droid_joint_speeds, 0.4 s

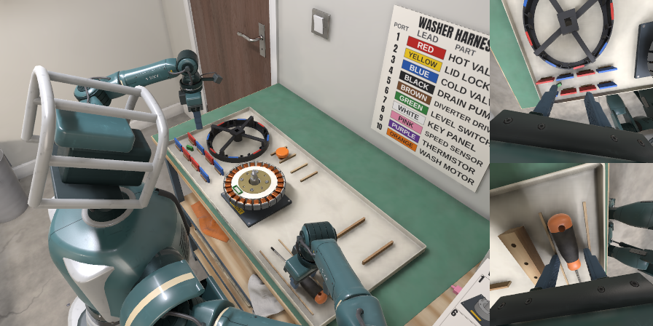R joints 113 55 -123 125 -82 62 -27, 364 -185 25, 0 17 -98, -100 -1 0, 46. L joints 122 76 -108 103 -80 101 3, 404 410 152, 0 0 -100, -41 -91 1, 52. Torso joints 335. Base. Camera 19 -561 878, 36 65 -67, 83 -55 -7

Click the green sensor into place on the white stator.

[0.10, 0.03, 0.07, -0.01, 0.13, 0.14, -0.05, 0.58, 0.02, 0.02, 0.03, -0.01, 0.01, 0.05, -0.15, 0.79, 0.000, 0.000, 0.000, 0.000]
